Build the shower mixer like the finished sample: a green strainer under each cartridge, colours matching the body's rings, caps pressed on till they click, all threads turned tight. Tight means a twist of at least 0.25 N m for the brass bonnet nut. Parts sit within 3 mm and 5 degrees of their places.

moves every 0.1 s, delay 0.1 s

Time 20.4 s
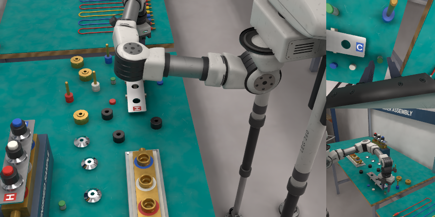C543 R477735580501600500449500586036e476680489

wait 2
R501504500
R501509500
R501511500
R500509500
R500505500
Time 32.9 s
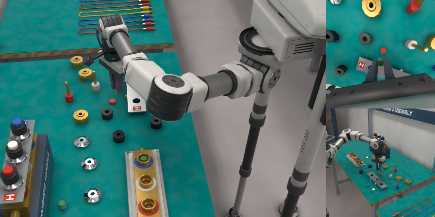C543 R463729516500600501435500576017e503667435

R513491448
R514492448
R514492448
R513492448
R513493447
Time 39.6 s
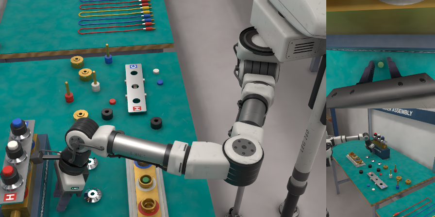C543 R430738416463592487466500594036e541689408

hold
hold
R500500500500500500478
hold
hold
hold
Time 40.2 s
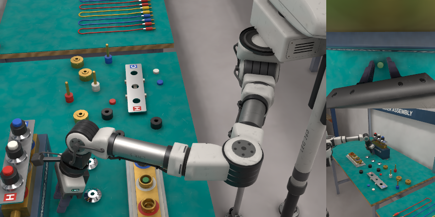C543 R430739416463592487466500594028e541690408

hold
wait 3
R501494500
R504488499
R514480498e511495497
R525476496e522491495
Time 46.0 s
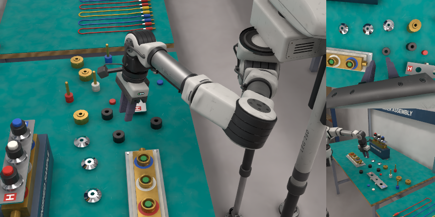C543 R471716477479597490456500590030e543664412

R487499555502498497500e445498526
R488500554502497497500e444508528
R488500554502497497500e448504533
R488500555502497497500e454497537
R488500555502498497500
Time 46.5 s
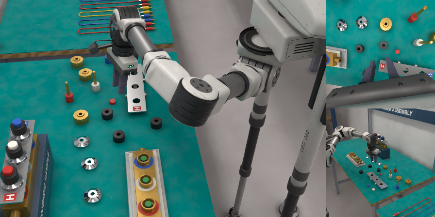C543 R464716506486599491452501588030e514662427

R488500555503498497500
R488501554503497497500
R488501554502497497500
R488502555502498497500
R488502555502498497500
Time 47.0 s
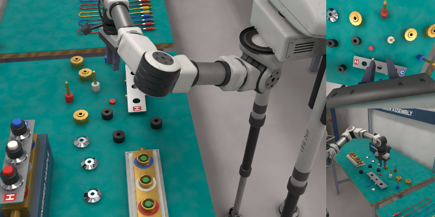C543 R458716535492600494448501585030e494660450

R488503554503497498500
R488504554503497498500
R487505554502497497500
R488506550502498497500
R490507544502498498500
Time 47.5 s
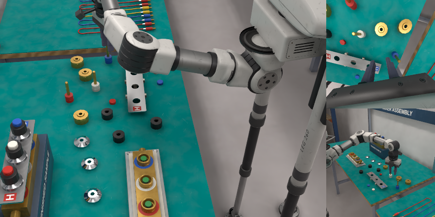C543 R451718563498600497443501582030e482663476

R493508533502498499500
R495508521
R497506510
hold
hold
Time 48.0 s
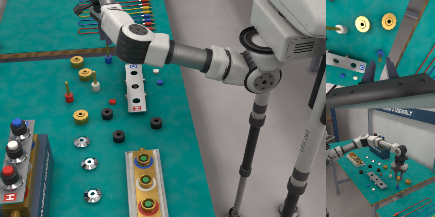C543 R449722576500600499442500581030e479667491

hold
hold
hold
R500505500
R500512500
R500518499
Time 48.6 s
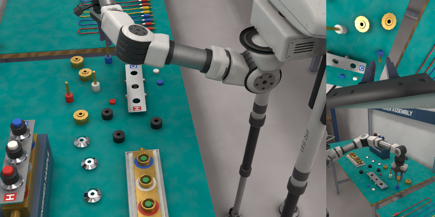C543 R449723576500600500442500581030e479667491

R500520500
R500517500
R500513500
hold
R500502500
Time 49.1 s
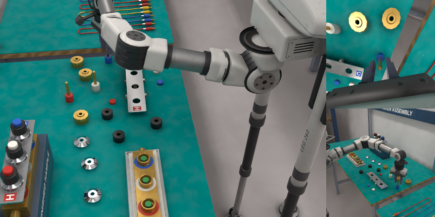C543 R449731576500600500442500581030e478672490

hold
R500500500500500500470
hold
hold
hold
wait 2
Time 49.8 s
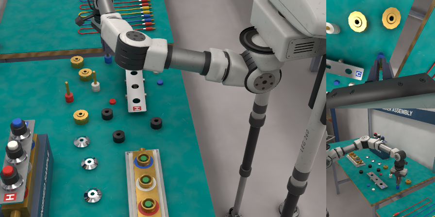C543 R449731576500600500442500581009e478672490

hold
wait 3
R501495498
R502490493
R505486481
R508485468
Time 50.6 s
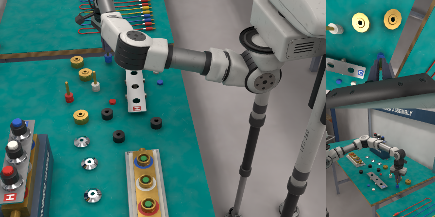C543 R449729574500600500442500581009e478671489

R511485457
R513486451500500499500
R514487448
R514489447
R514490447
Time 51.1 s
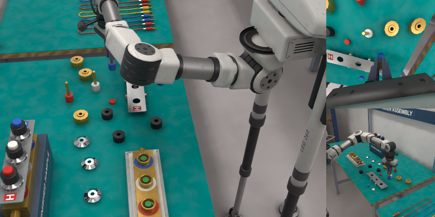C543 R456721550500600500442500581009e484666467

R514490447
R514491447
R514491447
R514492447
R514492447
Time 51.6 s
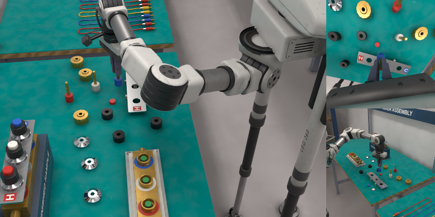C543 R463717522500600500442500581009e498664442

R514493447
R514493447
R514494447
R514494447500501500500
R514495447
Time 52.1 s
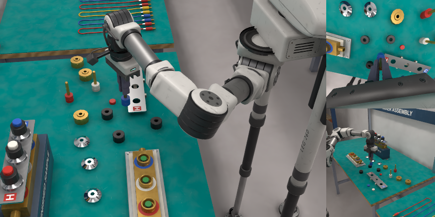C543 R471713494500600500442500581009e519666421

R514496447
R514496447e547505480
R514496447e551493486
R514497447e550493489
R514499448e544503491
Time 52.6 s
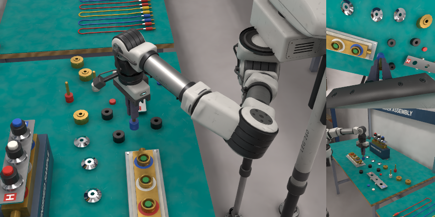C543 R478711466500600500442500582009e545669410

R513502453e538504494
R511504461e534494499
R507505474e523491501
R504506485
R501504493
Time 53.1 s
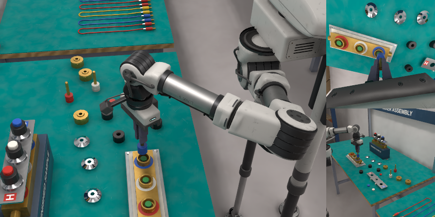C543 R484712446500600500442500582009e564668407

R500502498
hold
hold
hold
R500504500500501500500
R501509501
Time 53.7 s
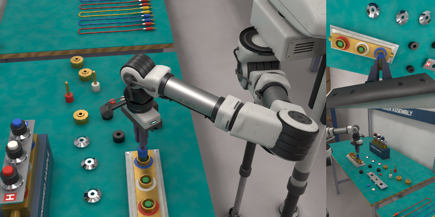C543 R484713445500600500442500582009e565668407

R501511500
R500510500
R500509500
R500507501
R500504500
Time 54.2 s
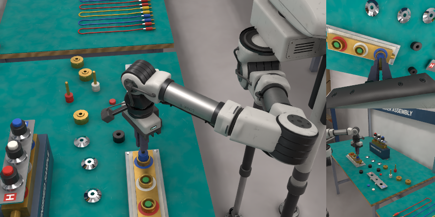C543 R484718445500600500443500582009e565671407

hold
hold
R499500500500500500511
hold
hold
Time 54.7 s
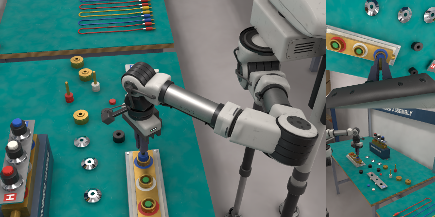C543 R484719445500600500443500582009e565671407

hold
R500499500
R500493500
R500485500
R500477501
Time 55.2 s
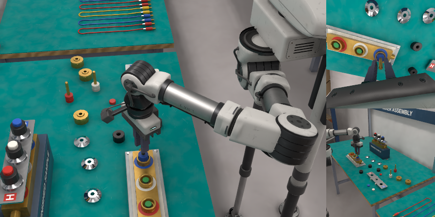C543 R484717445500600500443500582020e565671407

R499474504
R494477514
R488484526500499500510
R482491539500498499500
R477496547500497500500
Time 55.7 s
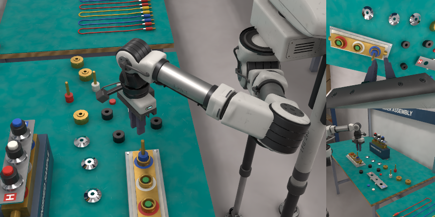C543 R481706453500600500442500582020e560664409

R476501551501496500500e455484515
R476503551501496500500e455485518
R476504551500497500500e450497518
R476506551500497501500e447508519
R476508551500497501500
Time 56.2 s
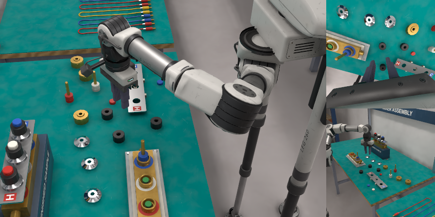C543 R468707480501600500437501578030e536658417

R476508551500497500500
R477508551501497500500
R477509550501497501500
R477510550500497501500e456514533
R477511550500497500500e456518536
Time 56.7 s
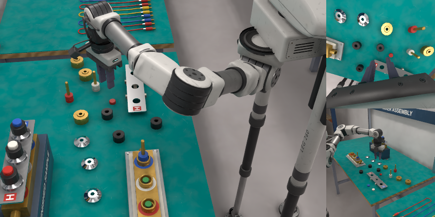C543 R455712506500600500433500574030e511658431

R476513550501497500500
R477513548500497501500
R480513543500497501500
R483513536
R488512524
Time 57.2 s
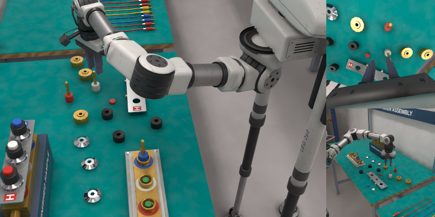C543 R444718531501600500429501570030e491664452

R493509514500499501500
R497505505
hold
R500500500
hold
hold
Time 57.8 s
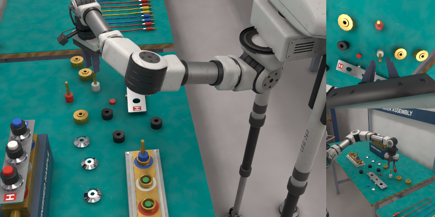C543 R441722536500600500428500570030e487666458

R500505499
R500511499
R500517500
R500520500
R501518500
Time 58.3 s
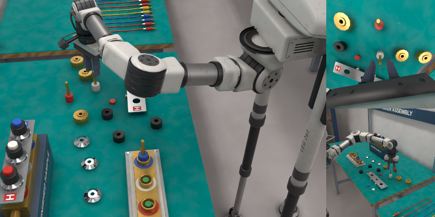C543 R441727536500600500428500570030e487668458

R500513500
R500507500
hold
hold
R500499500500500500470
hold
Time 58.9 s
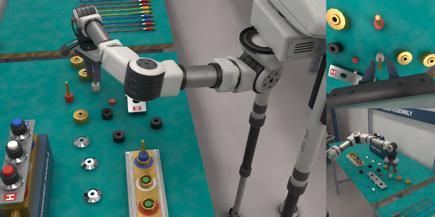C543 R441731536500600500428500570030e486671458

R500500500
hold
hold
hold
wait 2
R501495498
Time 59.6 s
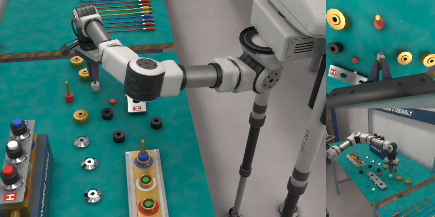C543 R441731536500600500428500570009e486671458

R503489493
R507482482
R511477471
R515474462
R518474457
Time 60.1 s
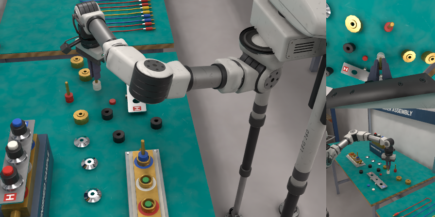C543 R445723527500600500428500570009e490667451

R519475455500500499500
R519476454
R519477453
R518478453
R519479453
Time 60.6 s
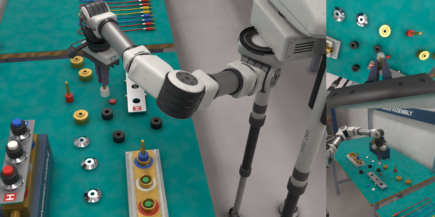C543 R455710503500600500428500570009e507662433

R519480453
R520481452
R519482451
R519484451500501500500
R520485451
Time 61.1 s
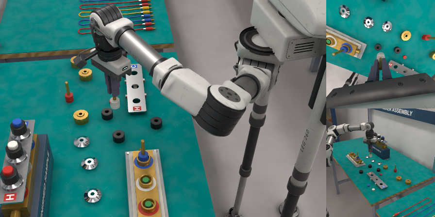C543 R465700478500600500429500570009e528661419

R520487451
R520488451e543495489
R520491450e546489493
R521494449e543497493
R521501449e539506493
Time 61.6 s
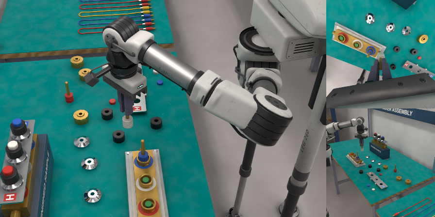C543 R476694452500600500429500570009e551661411

R520508450e540500497
R518518456e536502498
R515527463
R510534475
R505535486
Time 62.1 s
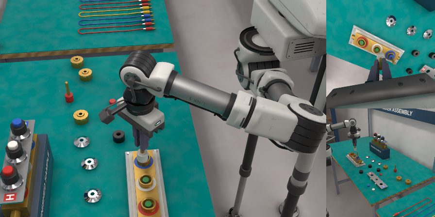C543 R485703429500600500429499570009e570664409

R502527495
R501517499
R500508500
hold
R500500500
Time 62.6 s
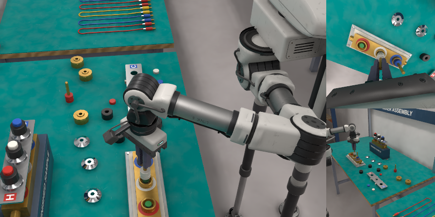C543 R486713427500600500429500570009e573671407

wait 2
R500505500500501500500
R500509500
R500511500500501500500
R500510500
R500508500
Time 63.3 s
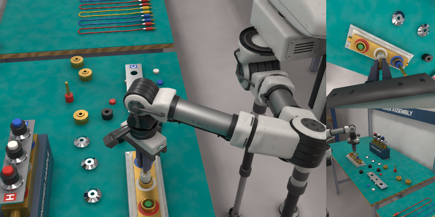C543 R486717427500600500430500571009e573673406

R500507500
R500504500500500500500
R500502500
hold
hold
R500501500500500500511
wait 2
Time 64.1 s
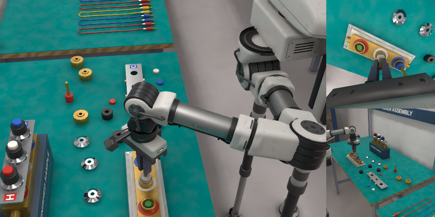C543 R486719427500600500430500571009e573674406

hold
hold
hold
R500496500
R499489500
R499480501
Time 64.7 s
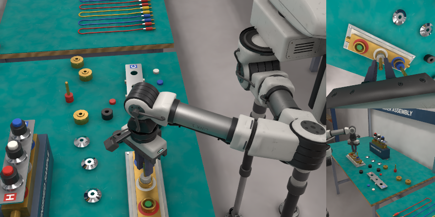C543 R486719427500600500430500571020e574674406

R499472502
R495471509
R486477521500499500500
R477485533500498500510
R471492542500497500500
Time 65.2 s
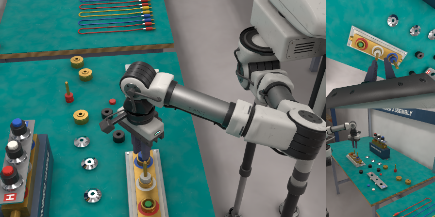C543 R483706431500600500430500571020e569667408

R468497546500497500500e456484509
R467501548500497500500
R467503548500497500500
R468504547
R468505547501497500500
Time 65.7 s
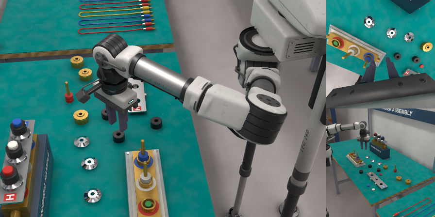C543 R467705455500600500426501567030e546660412

R468507547501497501500
R468508547500497501500
R468508547500498501500
R468509547500497500500
R468510547500497500500
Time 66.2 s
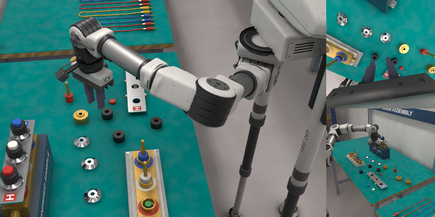C543 R450708479500600500423500563030e521658424

R468510547500497501500
R469511546500498501500
R469512546500498501500
R469513546501497501500
R471514543501497500500
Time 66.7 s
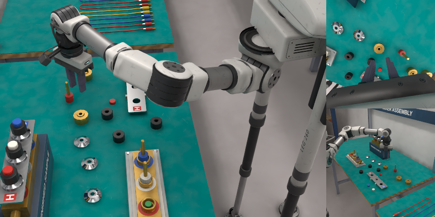C543 R433714504500600500420501560030e499661442

R474515537500498500500
R480513529500499501500
R488511518500499501500
R494507508
R497503502
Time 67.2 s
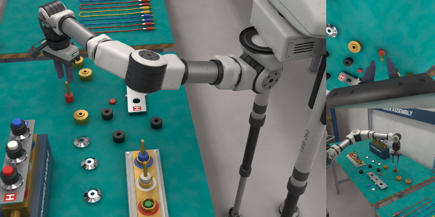C543 R421721522500600500418500557030e487666459

hold
hold
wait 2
R500505500
R501511500
R501518500
